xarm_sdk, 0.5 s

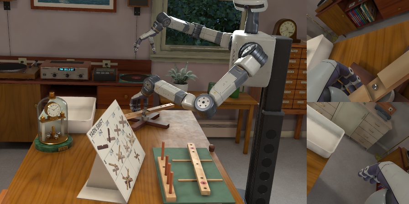R 626 -246 363, 0 0 -100, 100 0 0, 96, tips 15 -12 123, 21 106 124, 4 106 125, -13 107 122, -28 104 102. L 618 70 76, 0 -1 -100, -66 75 0, 27, tips 15 -26 124, 21 -68 125, 4 -68 125, -13 -67 121, -28 -65 109. Base. Camera 509 1983 747, 2 -95 -30, -100 -4 5
right.set_servo_cartesian([625.9, -246.0, 362.9, -180.0, 0.0, 90.0])
right.set_gripper_position(850)
right.move_thumb(15.0, -12.0, 123.1)
right.move_index(21.1, 105.6, 124.2)
right.move_middle(3.9, 106.3, 125.3)
right.move_ring(-12.5, 106.7, 121.6)
right.move_little(-28.1, 104.4, 102.2)
left.set_servo_cartesian([618.2, 69.6, 76.3, -179.8, -0.4, -138.5])
left.set_gripper_position(240)
left.move_thumb(15.4, -25.7, 124.3)
left.move_index(21.1, -67.8, 125.4)
left.move_middle(3.6, -67.6, 124.6)
left.move_ring(-12.7, -66.9, 121.5)
left.move_little(-27.9, -64.8, 109.4)
base.move(0.0, 0.0, 0.0)

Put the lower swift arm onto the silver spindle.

right.set_servo_cartesian([625.7, -246.0, 363.0, -180.0, 0.0, 90.0])
left.set_servo_cartesian([618.4, 70.6, 58.3, -179.7, -0.4, -138.5])
left.set_gripper_position(125)
left.move_thumb(15.3, -24.5, 124.3)
left.move_index(21.2, -68.9, 125.5)
left.move_middle(3.8, -68.7, 124.7)
left.move_ring(-12.8, -68.0, 121.4)
left.move_little(-27.9, -65.8, 109.4)
base.move(0.0, -0.1, 0.0)
